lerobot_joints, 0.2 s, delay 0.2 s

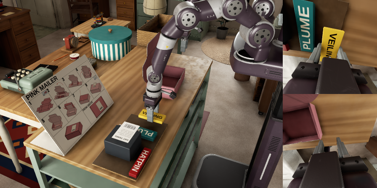R joints -1 34 29 95 0 21 -3, 444 -182 1041, 1 0 -100, 7 -100 0, 44. L joints 27 49 43 71 0 17 -27, 416 366 923, 1 0 -100, 0 -100 0, 54. Torso joints 908. Base. Camera 57 1255 1689, 35 -75 -56, -91 -42 0
{"right_j1.pos": -1.0, "right_j2.pos": 34.0, "right_j3.pos": 28.7, "right_j4.pos": 95.5, "right_j5.pos": -0.4, "right_j6.pos": 20.9, "right_j7.pos": -2.7, "right_grip.pos": 47, "left_j1.pos": 26.5, "left_j2.pos": 49.2, "left_j3.pos": 42.6, "left_j4.pos": 70.5, "left_j5.pos": 0.1, "left_j6.pos": 17.1, "left_j7.pos": -26.6, "left_grip.pos": 57, "t1.pos": 907.6, "forward.pos": 0.0, "left.pos": 0.0, "turn_left.pos": 0.0}

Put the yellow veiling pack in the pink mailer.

{"right_j1.pos": -1.0, "right_j2.pos": 34.2, "right_j3.pos": 28.7, "right_j4.pos": 95.3, "right_j5.pos": -0.4, "right_j6.pos": 21.0, "right_j7.pos": -2.8, "right_grip.pos": 47, "left_j1.pos": 15.9, "left_j2.pos": 38.3, "left_j3.pos": 43.7, "left_j4.pos": 78.9, "left_j5.pos": 0.2, "left_j6.pos": 19.0, "left_j7.pos": -41.1, "left_grip.pos": 53, "t1.pos": 907.6, "forward.pos": -0.1, "left.pos": 0.0, "turn_left.pos": 0.0}
